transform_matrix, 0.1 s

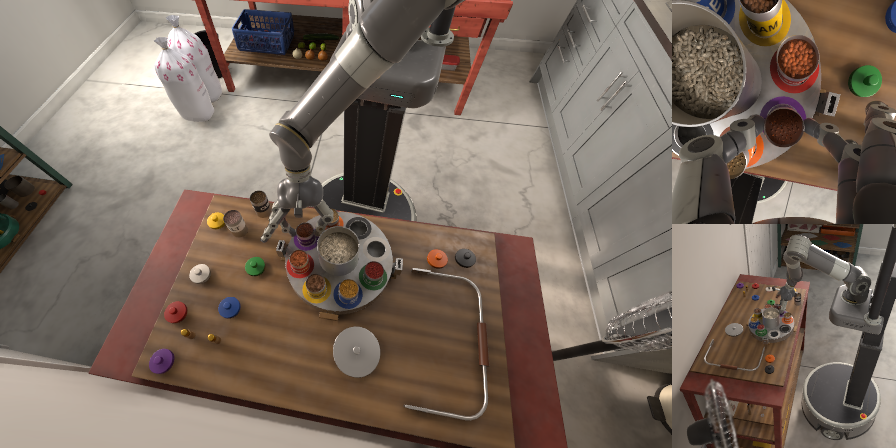R 511 -64 98, 30 9 -95, 29 -96 0, 47, tips 0 -36 175, 30 107 171, 0 33 177, -30 95 175. Base. Camera 872 148 834, -48 -16 -87, -29 96 -2
matrix: 0.910 0.289 0.296 0.511 0.275 -0.957 0.090 -0.064 0.309 -0.001 -0.951 0.098; gripper: 0.047; thumb: 0.000 -0.036 0.175; index: 0.030 0.107 0.171; middle: 0.000 0.033 0.177; ring: -0.030 0.095 0.175
base: 0.000 0.000 0.000

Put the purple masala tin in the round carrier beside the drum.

matrix: 0.910 0.289 0.296 0.510 0.275 -0.957 0.090 -0.066 0.309 -0.001 -0.951 0.121; gripper: 0.049; thumb: 0.000 -0.039 0.175; middle: 0.000 0.034 0.177; ring: -0.030 0.096 0.176
